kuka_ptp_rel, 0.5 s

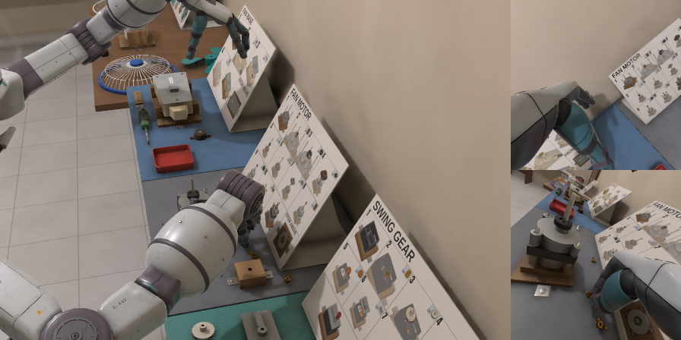R joints 106 40 -68 99 91 -64 -22, 761 -35 22, 1 5 -100, 26 96 5, 0, tips 21 48 153, 25 67 155, 9 54 85. L joints 119 66 -47 108 75 -97 34, 709 397 321, 0 0 -100, -100 0 0, 119, tips 22 14 152, 30 -130 154, 6 -130 154. Torso joints 290. Camera 737 -1275 1004, 3 84 -54, 100 -5 -2

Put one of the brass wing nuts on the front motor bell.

R: PTP_REL {A1 3.06, A2 1.32, A3 -0.59, A4 3.93, A5 -1.71, A6 0.00, A7 8.36}
R: SET_thumb({thumb_x 0.6, thumb_y 1.2, thumb_z 0.2})
R: SET_index({index_x 0.7, index_y -1.1, index_z -0.6})
R: SET_middle({middle_x 0.0, middle_y 1.2, middle_z -3.1})
L: PTP_REL {A1 0.09, A2 0.02, A3 0.05, A4 0.05, A5 0.05, A6 -0.08, A7 0.02}
